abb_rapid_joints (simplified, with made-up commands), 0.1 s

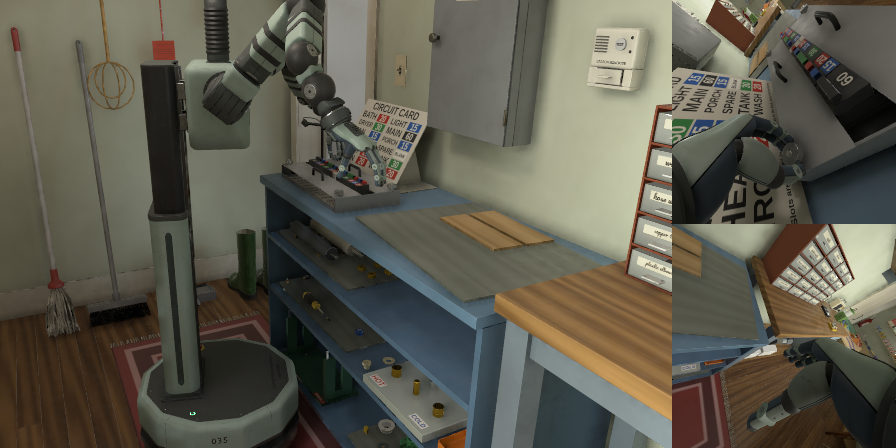R joints 141 5 -78 121 -50 3 -4, 343 -537 248, 0 0 -100, 77 -64 0, 81, tips 13 -10 103, 18 89 104, 3 90 105, -11 90 102. L joints 115 42 -25 70 -57 -35 -71, 466 440 66, 1 -2 -100, -51 86 -2, 28, tips 12 -19 104, 21 -59 105, 5 -59 105, -8 -37 47. Torso joints 753. Base. Camera 75 -1700 566, 17 93 -33, 98 -18 1
T_ROB_R: MoveAbsJ [140.6,5.1,-78.0,120.6,-49.6,2.8,-3.6], v10, fine, tool0;
T_ROB_R: g_MoveTo 80.6;
T_ROB_R: Set_thumb [12.5,-10.4,103.3];
T_ROB_R: Set_index [17.7,89.0,104.3];
T_ROB_R: Set_middle [3.3,89.6,105.3];
T_ROB_R: Set_ring [-10.5,89.9,102.2];
T_ROB_L: MoveAbsJ [114.8,42.1,-25.1,70.1,-57.0,-34.9,-71.4], v10, fine, tool0;
T_ROB_L: g_MoveTo 27.9;
T_ROB_L: Set_thumb [12.4,-18.6,104.3];
T_ROB_L: Set_index [20.5,-59.3,105.3];
T_ROB_L: Set_middle [5.4,-58.9,105.0];
T_ROB_L: Set_ring [-8.4,-36.6,46.6];
Set_torso [752.9];
Set_base [0.0,0.0,0.0];

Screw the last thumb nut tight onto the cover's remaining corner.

T_ROB_R: MoveAbsJ [140.6,5.1,-78.0,120.7,-49.6,2.9,-3.5], v20, fine, tool0;
T_ROB_L: MoveAbsJ [123.8,38.6,-30.8,88.4,-46.0,-13.6,-62.2], v800, fine, tool0;
T_ROB_L: g_MoveTo 29.2;
T_ROB_L: Set_thumb [13.0,-17.8,104.3];
T_ROB_L: Set_index [20.6,-59.7,105.3];
T_ROB_L: Set_middle [5.4,-59.5,105.1];
T_ROB_L: Set_ring [-8.4,-36.2,47.6];
Set_base [-0.1,-0.2,0.0];
